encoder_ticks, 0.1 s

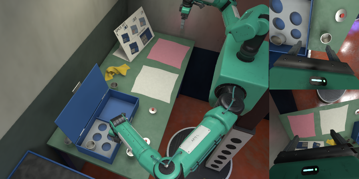R joints 79 78 -51 123 -75 115 -132, 412 -405 1288, 0 0 -100, 0 100 0, 110. L joints 91 68 -111 104 -95 70 -54, 530 429 1002, 0 1 -100, -100 0 0, 85. Torso joints 782. Base. Camera 261 881 2135, 23 -58 -78, -93 -36 -1
2947,2934,1473,3448,1191,3357,543,110,3084,2827,782,3230,964,2849,1434,85,782,0,0,2048

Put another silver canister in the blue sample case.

2947,2933,1473,3447,1190,3357,543,110,3065,2859,775,3282,935,2835,1462,85,782,0,0,2048
